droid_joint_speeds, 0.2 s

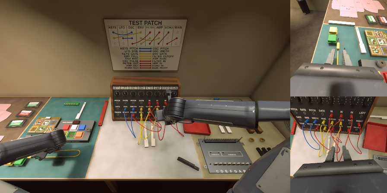R joints 22 31 56 117 101 -49 67, 483 -92 215, 52 9 -85, 18 -98 0, 24. L joints 67 47 43 110 58 -78 136, 371 577 63, 1 78 -63, 100 -2 0, 24. Torso joints 546. Base. Head 0 42. Camera 56 1 746, 74 0 -67, 0 -100 0

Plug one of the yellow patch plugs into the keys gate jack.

[0.00, 0.00, 0.00, 0.00, 0.00, 0.00, 0.00, 0.78, 0.07, 0.18, -0.15, -0.21, -0.20, 0.14, 0.04, 0.78, 0.000, 0.000, 0.000, 0.00, 0.00, 0.00]
